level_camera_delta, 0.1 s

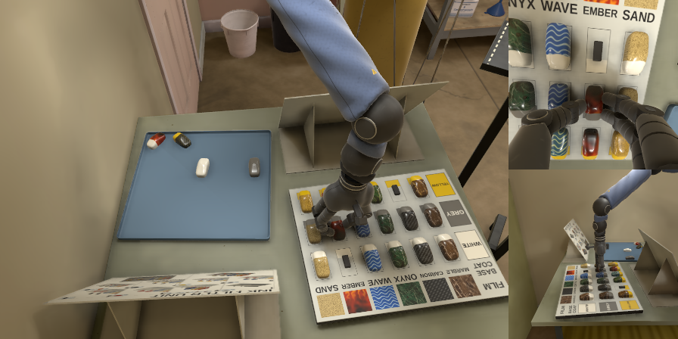R 159 841 472, -5 100 0, -99 -5 -13, 22, tips 0 -21 175, 15 23 177, -15 23 177. Base. Camera 886, -5 79 61, 100 6 0

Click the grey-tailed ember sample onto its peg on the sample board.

R501498500500500500485t500506497i500494499m500494499 B500500500
